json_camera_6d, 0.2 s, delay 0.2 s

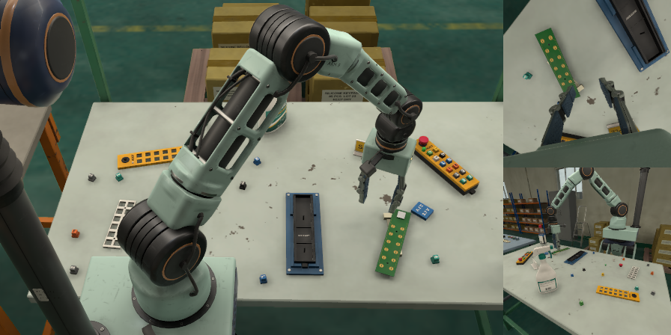R 289 71 1294, 3 68 73, -90 -31 32, 58. Base. Camera 1085, -3 -68 -73
{"arm": {"position": [0.289, 0.071, 1.294], "rotation": [-0.443, 0.663, -0.603, -0.896, -0.308, 0.320], "gripper": 0.058}, "base": [0.000, 0.000, 0.000]}

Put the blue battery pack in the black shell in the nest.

{"arm": {"position": [0.382, 0.063, 1.308], "rotation": [-0.632, 0.582, -0.511, -0.774, -0.447, 0.449], "gripper": 0.058}, "base": [0.000, 0.000, 0.000]}
